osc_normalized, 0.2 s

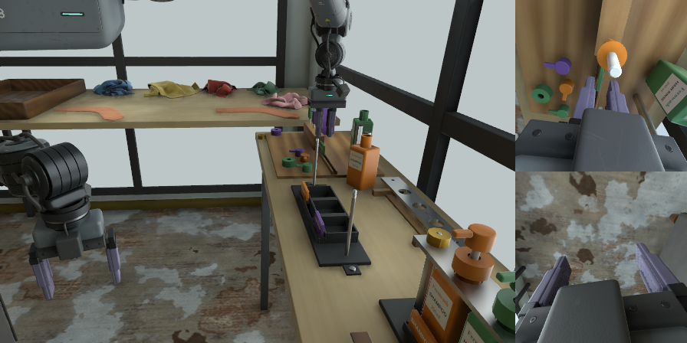R 391 24 751, 0 0 -100, 0 -100 0, 94. L 135 646 878, 0 0 -100, 30 95 0, 20. Base. Camera 938 128 1163, -85 34 -40, 37 93 1

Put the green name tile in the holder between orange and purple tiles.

[0.000, 0.000, 0.000, 0.000, 0.000, 0.000, -1.00, -0.002, -0.002, -0.075, 0.000, 0.000, 0.000, 0.58, 0.000, 0.000, 0.000]
